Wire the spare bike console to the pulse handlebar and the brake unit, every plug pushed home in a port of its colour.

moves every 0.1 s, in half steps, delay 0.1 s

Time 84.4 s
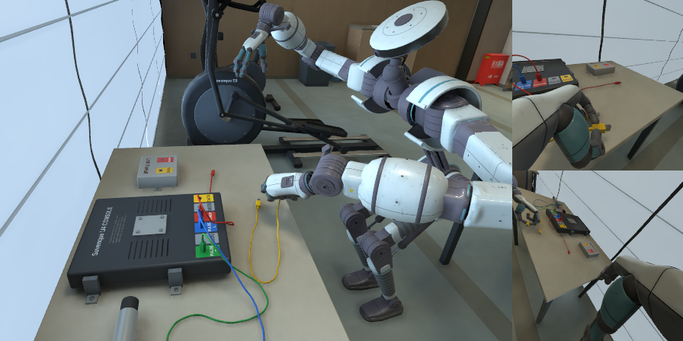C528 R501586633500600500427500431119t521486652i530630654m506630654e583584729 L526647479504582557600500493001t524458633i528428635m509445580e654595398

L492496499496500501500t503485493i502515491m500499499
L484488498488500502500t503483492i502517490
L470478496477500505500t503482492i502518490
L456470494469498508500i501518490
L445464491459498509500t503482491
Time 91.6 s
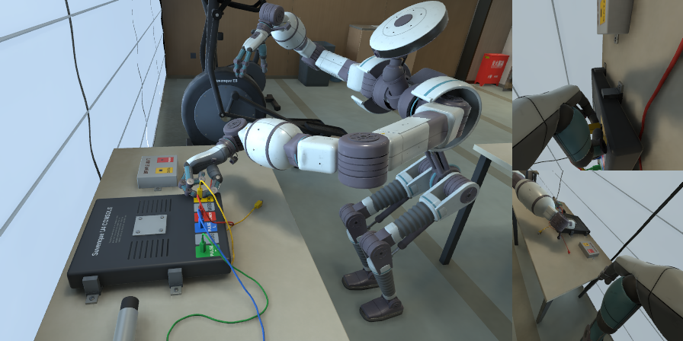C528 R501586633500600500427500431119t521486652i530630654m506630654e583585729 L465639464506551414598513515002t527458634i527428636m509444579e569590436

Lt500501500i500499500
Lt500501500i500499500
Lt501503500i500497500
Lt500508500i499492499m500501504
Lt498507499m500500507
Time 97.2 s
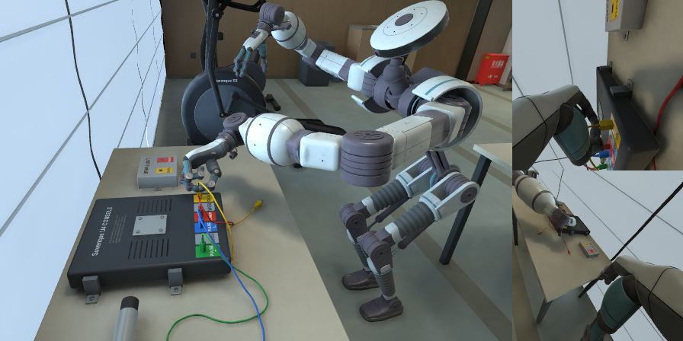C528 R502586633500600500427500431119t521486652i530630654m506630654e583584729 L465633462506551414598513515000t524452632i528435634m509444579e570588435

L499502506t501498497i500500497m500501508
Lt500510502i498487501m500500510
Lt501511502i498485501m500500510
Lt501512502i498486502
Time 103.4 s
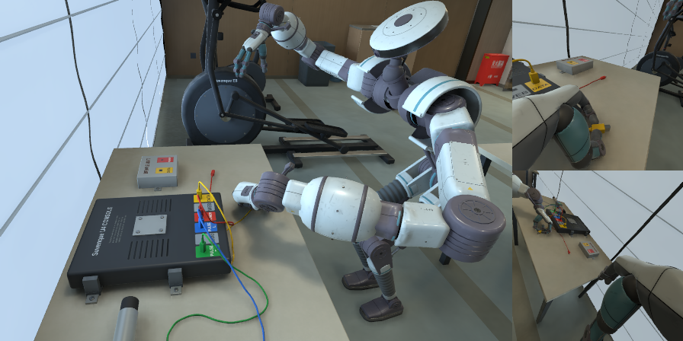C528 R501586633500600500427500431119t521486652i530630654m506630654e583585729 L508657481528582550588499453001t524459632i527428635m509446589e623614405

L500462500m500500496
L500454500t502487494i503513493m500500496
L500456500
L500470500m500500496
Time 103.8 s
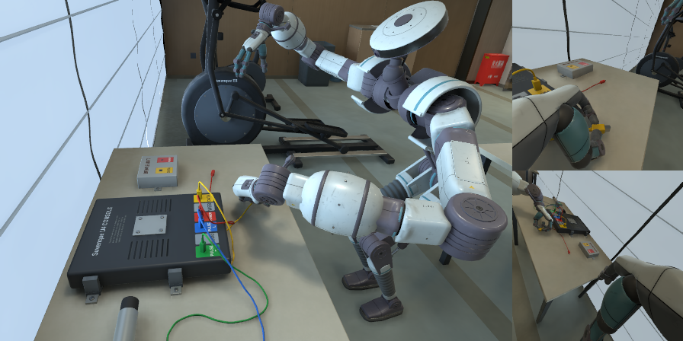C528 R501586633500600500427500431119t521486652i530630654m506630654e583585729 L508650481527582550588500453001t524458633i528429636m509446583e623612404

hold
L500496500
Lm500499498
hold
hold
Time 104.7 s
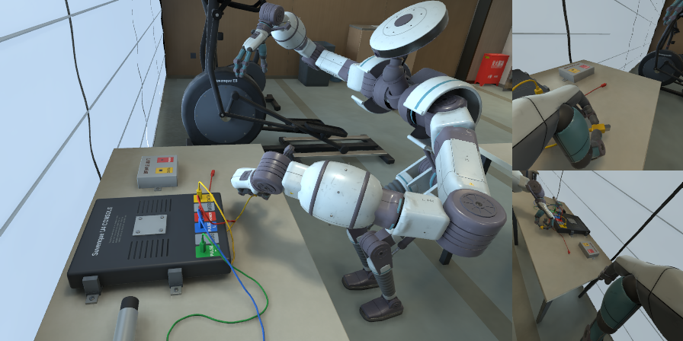C528 R501586633500600500427500431119t521486652i530630654m506630654e583585729 L506647482526585547589498454002t524458633i527429636m509444579e621610405

L433484532462486509500
L425482535456484510500
L418480538452482512500
L416478538452482514500
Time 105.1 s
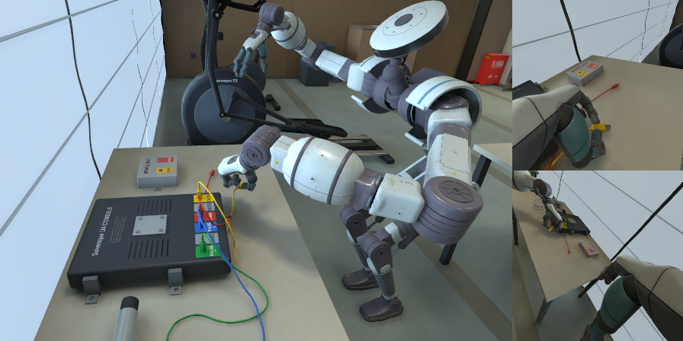C528 R501586633500600500427500431119t521486652i530630654m506630654e583585729 L490643488516596522594492466001t525458633i529429636m509444579e605603410

L416480538452482516500e405458548
L418482538452482514500e400454558
L418482540452482514500
L416482540452482514500
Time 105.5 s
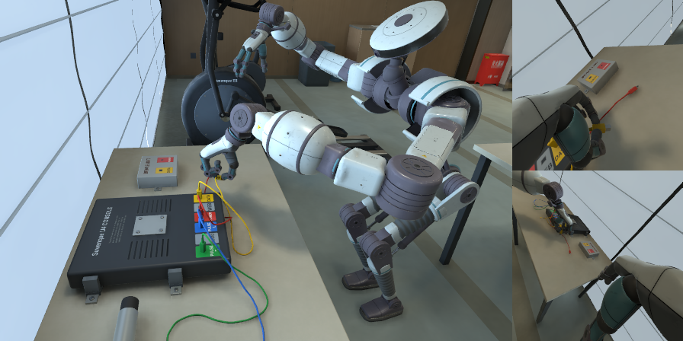C528 R502586633500600500427500431119t521486652i530630654m506630654e582585729 L473640494507599492598492481001t525458633i529429636m509444579e585595421

L414484539452482514500
L416484540450482514500
L416486540450482514500e404460604
L416486540450482514500e406462615
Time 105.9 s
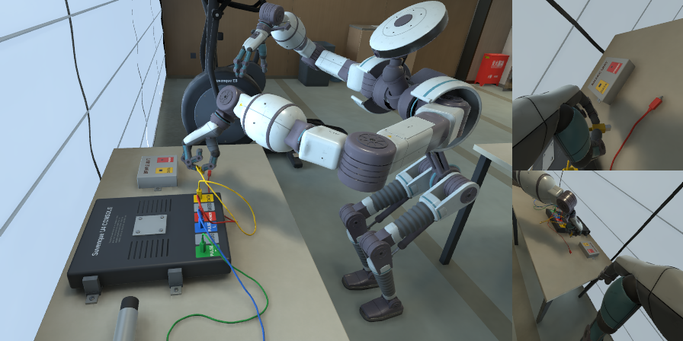C528 R501586633500600500427500431119t521486652i530630654m506630654e582585729 L458637499502594465600496494001t525458633i529429636m509444579e570590434

L414488537452482514500e414470620
L414490539452482514500e418478631
L414490537452482514500e426482638
L414488537452482514500t503482491i502519488e430488650
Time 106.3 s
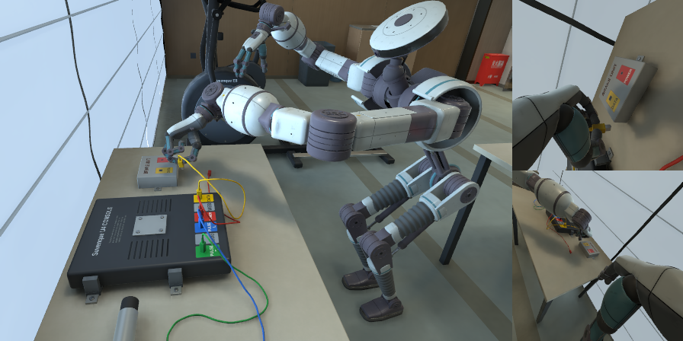C528 R501586633500600500427500431119t521486652i530630654m506630654e583584729 L439633506501576435600506508001t525458633i529429636m509444579e549583465

L423492532456484512500
L434492530461488509500
L453496520471492508500
L470498514481494506500
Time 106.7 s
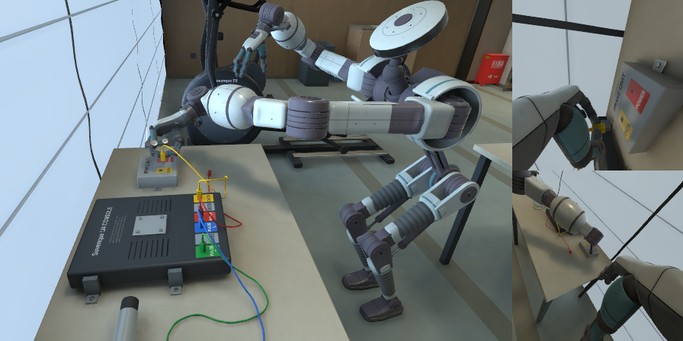C528 R501586633500600500427500431119t521486652i530630654m506630654e583584729 L426630511504557418598515515001t524458633i528428636m509444579e540584491

L485500504
L496500501496500501500
hold
hold
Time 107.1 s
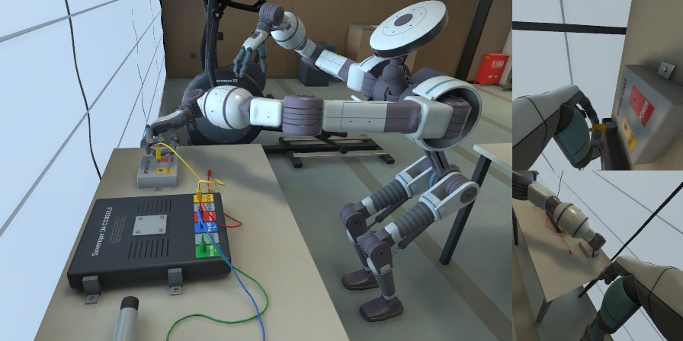C528 R501586633500600500427500431119t521486652i530630654m506630654e583584729 L425630512505553416597517516001t524458633i528428636m509444579e539585495

hold
hold
hold
hold
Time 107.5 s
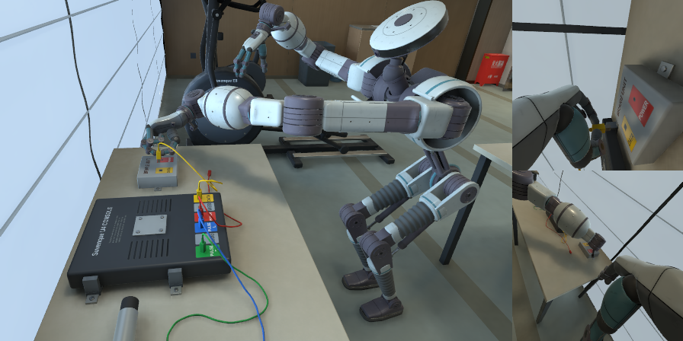C528 R501586633500600500427500431119t521486652i530630654m506630654e583584729 L424630512505553416597517516001t524458633i528428636m509444579e539585495

hold
hold
L500508500502502496500
L500516500505502495500t504482492
L502526500505504493500
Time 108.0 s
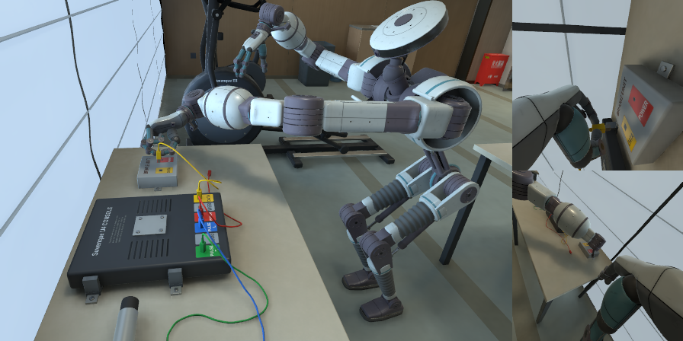C528 R501586633500600500427500431119t521486652i530630654m506630654e583584729 L425631512505554416598515515001t524458633i528428636m509444579e539586494

L502528500505504493500
L502526500
L500518498
L500510500
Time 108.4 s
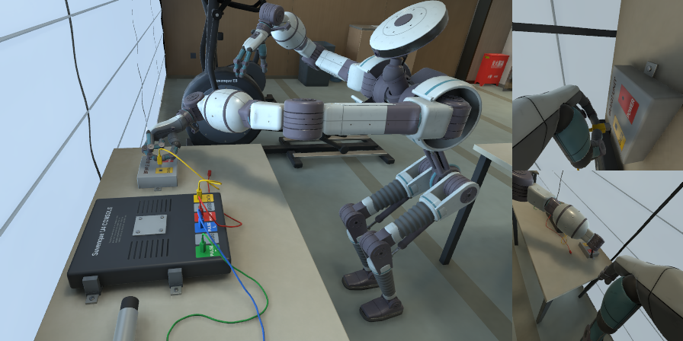C528 R501586633500600500427500431119t521486652i530630654m506630654e583584729 L425635512505556417598511514002t525458633i528429636m509444579e539587493

hold
hold
hold
L500504500498500500500
L498508500494500497500e498498512
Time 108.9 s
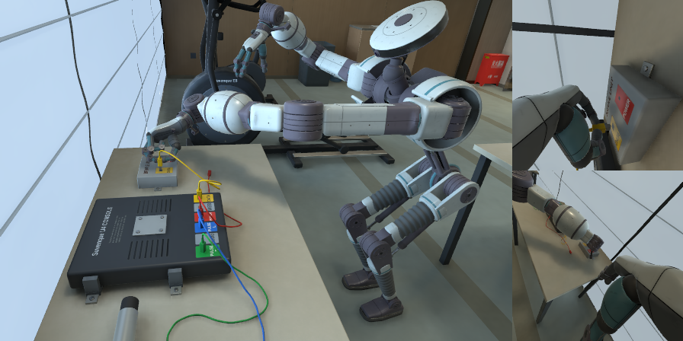C528 R501586633500600500427500431119t521486652i530630654m506630654e583584729 L425637512505556417598511514002t525458633i528429636m509444579e539588493

L498512500
L498510500
L500512500
L502510500
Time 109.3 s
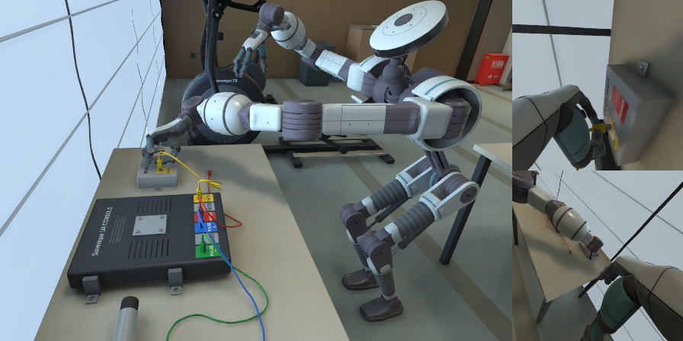C528 R501586633500600500427500431119t521486652i530630654m506630654e583584729 L425639512506554416598511514002t525458633i528429636m509444579e539589495

hold
hold
hold
hold
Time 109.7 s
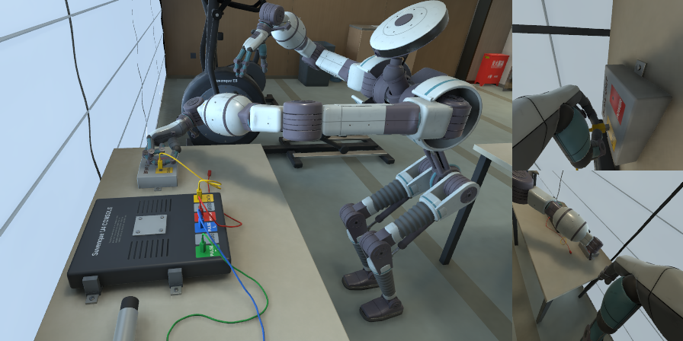C528 R502586633500600500427500431119t521486652i530630654m506630654e583584729 L425639512506554416598511514002t525458633i528429636m509444579e539589495

L498508498
L499510496t505478489i505522485
L499518496t505477488i505523484
L499528496
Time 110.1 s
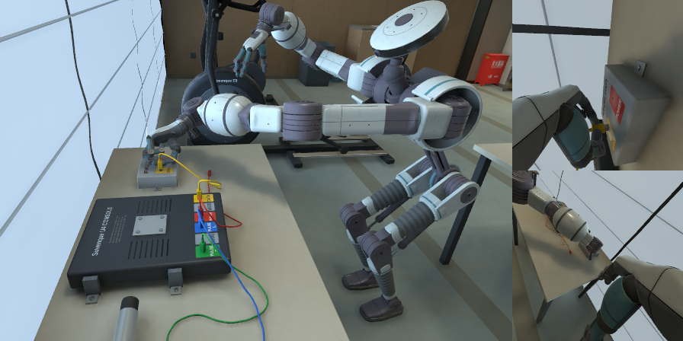C528 R502586633500600500427500431119t521486652i530630654m506630654e583584729 L425640512506554416598511514002t524458633i527429636m509444579e539590495

L499534494
L501536494
L499528496
hold
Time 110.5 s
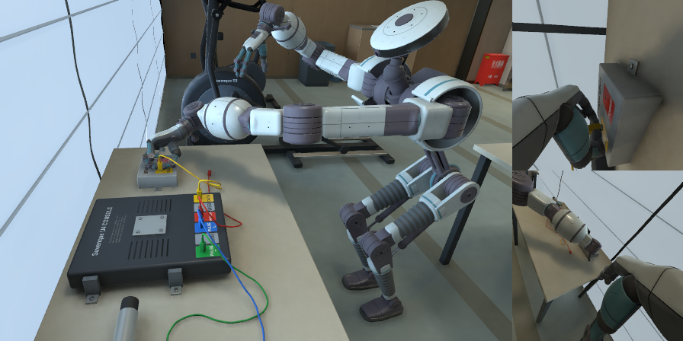C528 R502586633500600500427500431119t521486652i530630654m506630654e583584729 L425643511506554416598511514002t524458633i527429636m509444579e539592495

L498508500
L498498500t505482492i504518489
Lt501494498i501507497
L498498502t499500500i500499500
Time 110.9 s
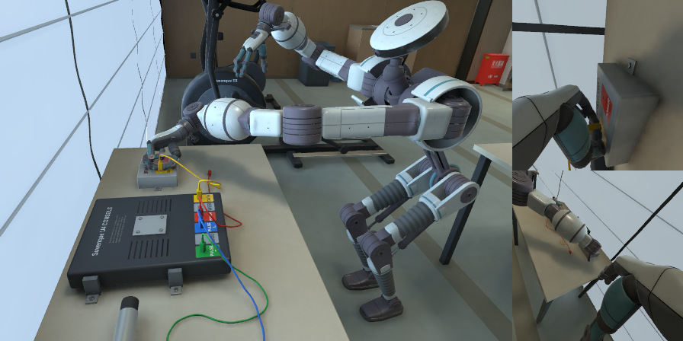C528 R501586633500600500427500431119t521486652i530630654m506630654e583584729 L425643511506554416598510514002t524458633i527429636m509444579e539592495

Lt499501500
Li500499500
L500500500t500501500i500499500
Lt501503499i500497499
Lt501507500i499491499m500501504
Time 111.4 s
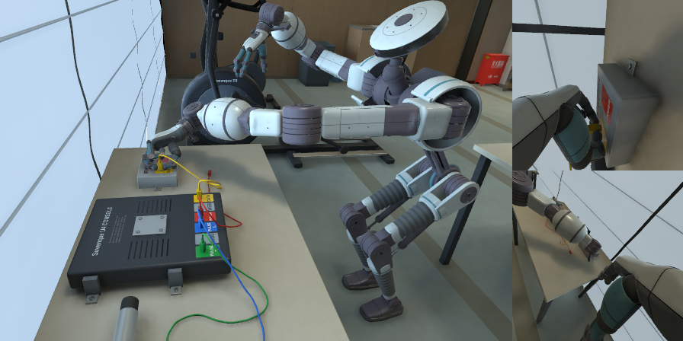C528 R501586633500600500427500431119t521486652i530630654m506630654e583584729 L425643511506554416598511514005t523461634i527427636m509444579e539592495

Lt501507499m500500507
Lt500503500i499495500m500500507
L500498500t500499500m500500507
L500488500m499501506
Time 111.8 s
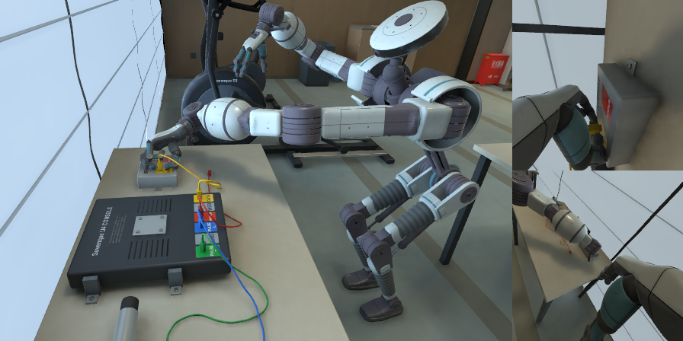C528 R501586633500600500427500431119t521486652i530630654m506630654e583584729 L425643511506554416598511514014t524466633i526419635m509445587e539592495

L500478500t500498500m499501506
L500474502e500480500
L500478500i500501500m500500502
L500486500
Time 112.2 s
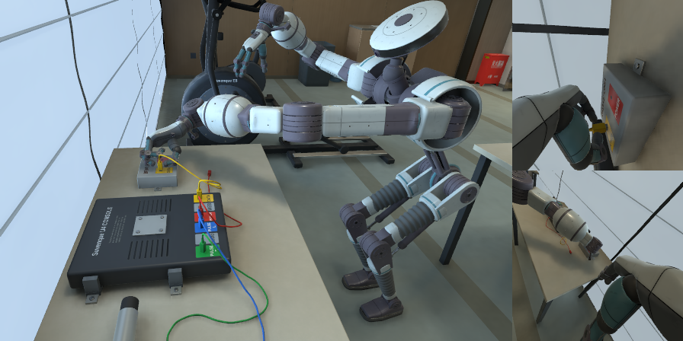C528 R501586633500600500427500431119t521486652i530630654m506630654e583584729 L425639511506554416598511514012t524464633i526419635m508446592e539589495

hold
hold
hold
L500492498
L500486498
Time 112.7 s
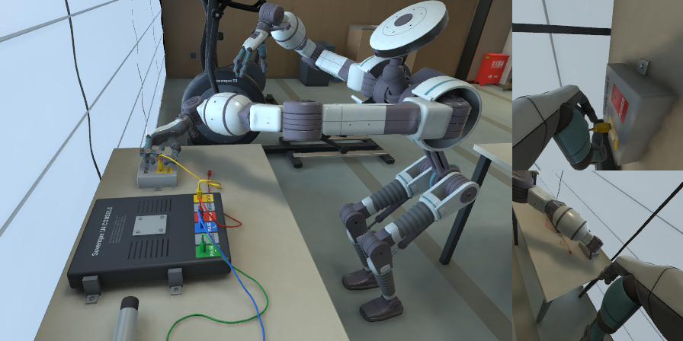C528 R501586633500600500427500431119t521486652i530630654m506630654e583584729 L425638511506554416598511514011t524464633i526419635m508446593e539588494

L502484496
L502490496
hold
hold
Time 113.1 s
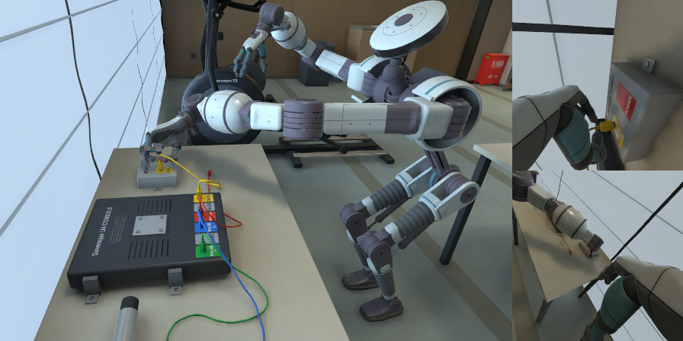C528 R501586633500600500427500431119t521486652i530630654m506630654e583584729 L425635510506554416598511514011t524464633i526419635m508446593e539587493

Li500502500
Lt500496500i501505500
hold
Li500505500
Lt500498500i500505500
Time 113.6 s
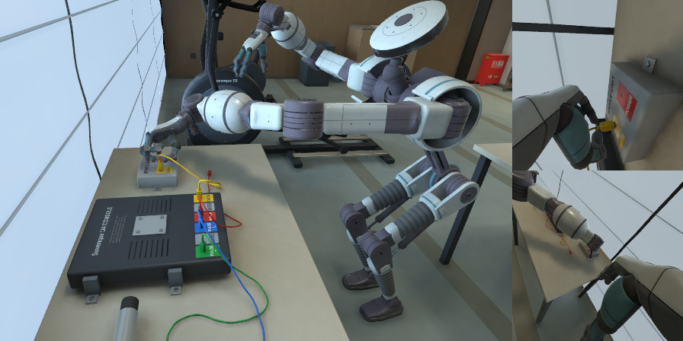C528 R501586633500600500427500431119t521486652i530630654m506630654e583584729 L425636510506554416598511514006t524461633i527424635m508446593e539587493

Lt500498500i500505500
Lt500497500i501505500
Lt500496500i501505500
Lt500496500i501505500
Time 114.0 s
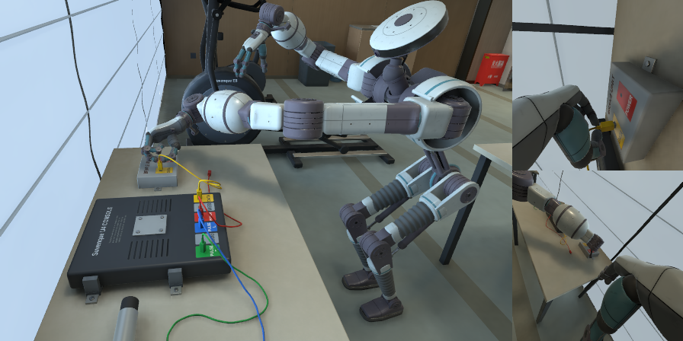C528 R501586633500600500427500431119t521486652i530630654m506630654e583584729 L425636510506554416598511514000t524458633i527430636m508446593e539587493

Lt500496500i500505500
Lt500496500i500503500
Lt501496498i501504498
Lt502486493i503514492m500500497
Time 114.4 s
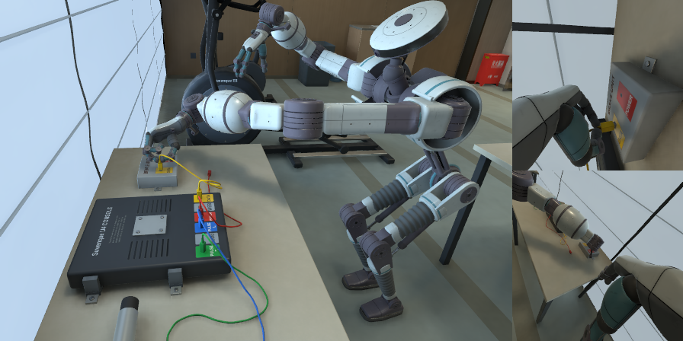C528 R501586633500600500427500431119t521486652i530630654m506630654e583584729 L425635510506554416598511514000t524455634i527433636m508446593e539587493

Lt504478487i505522485m500501496
L500502500t504474484i505524482
L500510500i506524482m500500496
L500520500t506473483i506525481m500500496
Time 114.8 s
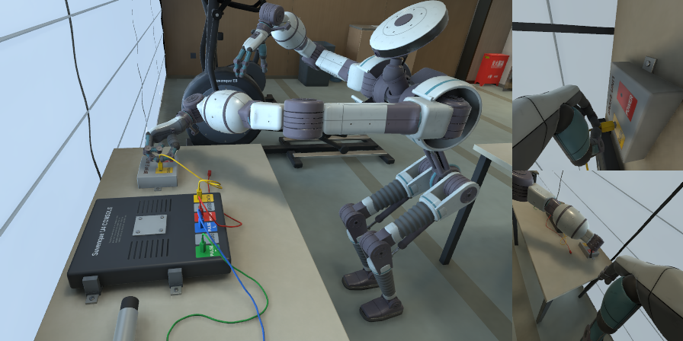C528 R502586633500600500427500431119t521486652i530630654m506630654e583584729 L425635510506554416598511514000t522450631i528437634m508446589e539587493

L500534498t507475485m500500496
L498544498i506524482m500500496
L499552496m500500496
L501552496i506525481m500500496
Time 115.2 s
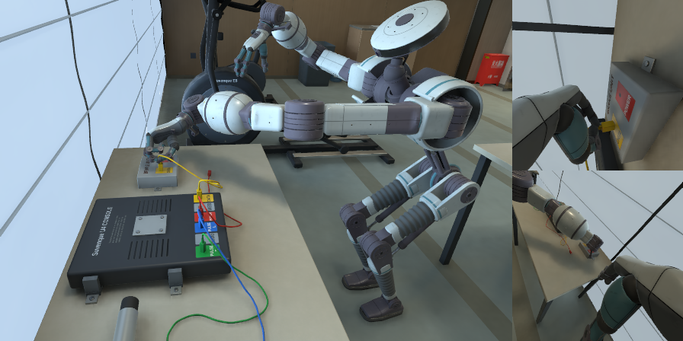C528 R502585633499600500427500431119t521486652i530630654m506630654e583584729 L424637510506554416598512514000t520447631i528437634m508446584e539589494

L503552494m500499497
Lm500499498
Lm500499498
L502548496m500499498
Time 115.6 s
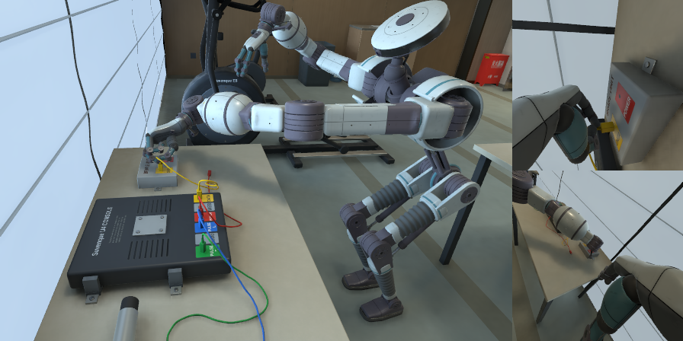C528 R502585633499600500427499431119t521486652i530630654m506630654e583584729 L424637510505555417598512515000t518446630i528437633m509445580e539589494

L502536498
L502524500e500498498
L504516501
L504510501
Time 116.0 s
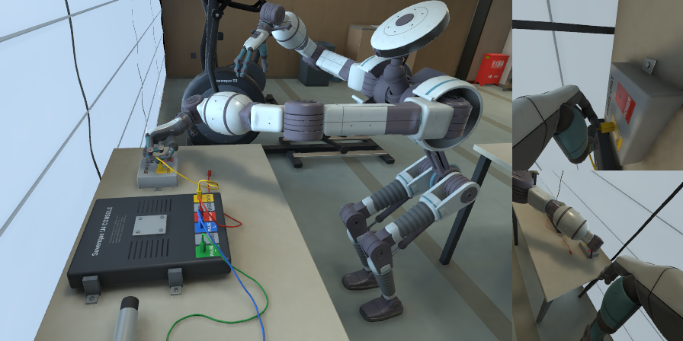C528 R502586633499600500427500431119t521486652i530630654m506630654e583585729 L424637510506555417598512515000t518446630i528438633m509444578e539589494

L504510501
Lt511477485
L504510501i506525481
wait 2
L504506501
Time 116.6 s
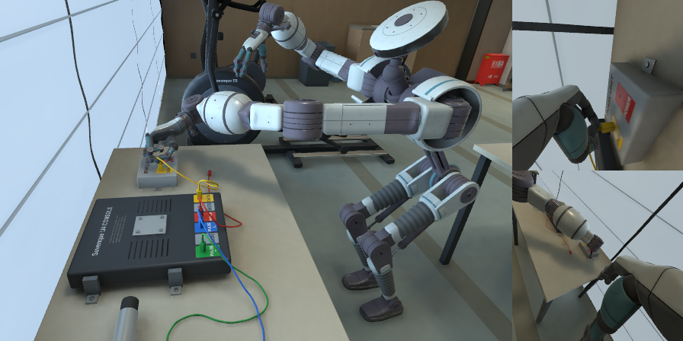C528 R502586633500600500427500431119t521486652i530630654m506630654e583585729 L424637510506554416598511514000t518446631i528438634m509444578e539588494

L504502501
Lt509486490i504516488m500500502
Lt506502499i500498498m500501509
Lt503514502i498485501m500500509
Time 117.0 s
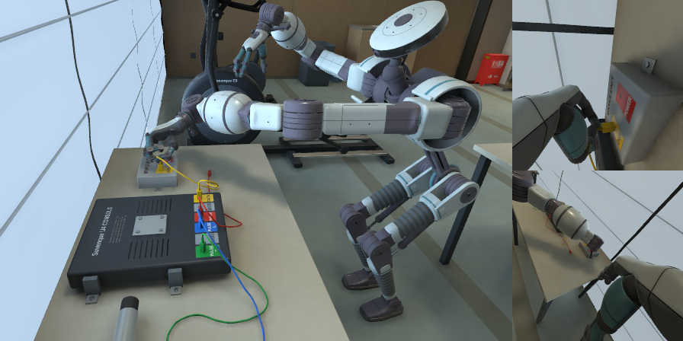C528 R501586633500600500427500431119t521486652i530630654m506630654e583585729 L424636510506554416598511514000t518447631i528438634m509444579e539587494

Lt504516503i498482502m500501511
Lt508517504i498482503
Lt505508502i499493501
Lt502502500i499500500m500500502
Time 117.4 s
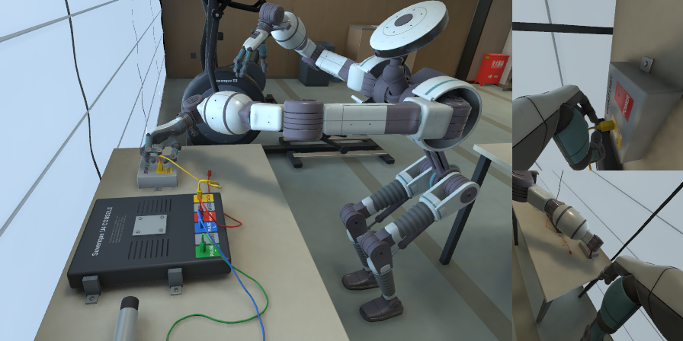C528 R501586633500600500427500431119t521486652i530630654m506630654e583585729 L425637510506554416598511514013t525465634i526418636m509446592e539588493

Li500501499
L499496508t499495498i500504498m500500499
L498492516t499499500i500501500m500500501
L498482532
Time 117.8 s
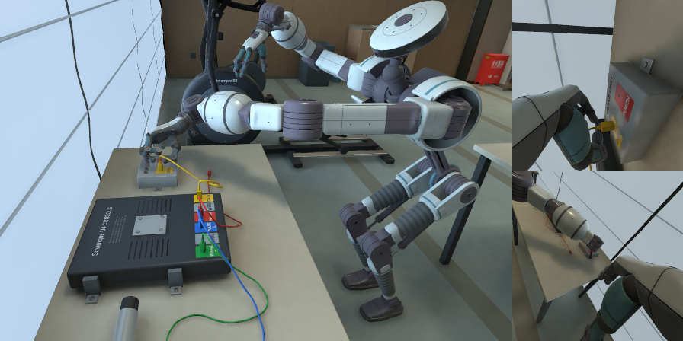C528 R501586633500600500427500431119t521486652i530630654m506630654e583585729 L425636512506554416598511514008t524462632i526421634m509446592e539587495

L501474542502500500500t500501501m500500501
L506468547510500501500
L515472540520502501500
L527482526532504502500e511482449
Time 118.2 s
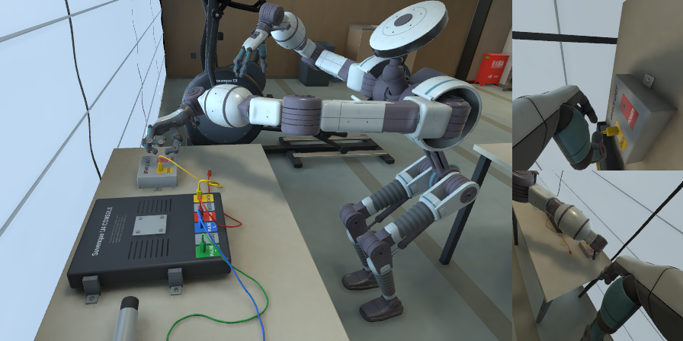C528 R501586633500600500427500431119t521486652i530630654m506630654e583585729 L425631519506558418598510514009t524463633i526421635m509446593e539586498

L539496509542504501500e521490414
L547508494550504502500e528504391
L552518489556504501500
L552524487558504502500
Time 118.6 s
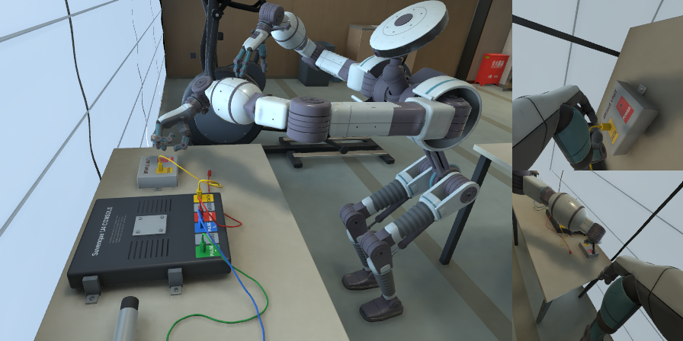C528 R501586633500600500427500431119t521486652i530630654m506630654e583584729 L434633522501582442599508513009t524463633i526421635m509446593e544585478

L552524487558504502500
L552524487556504501500e555548390
L552524485556504501500e560552395
L552526487558504502500e568558398
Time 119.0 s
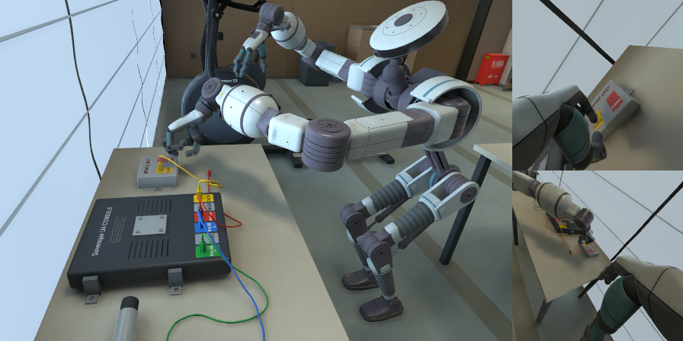C528 R501586633500600500427500431119t521486652i530630654m506630654e583585729 L443637522498596472599505512009t524463633i526421635m509446593e551592461

L554528485558504502500
L554530485559504500500
L552530487559506500500
L552532487558506502500
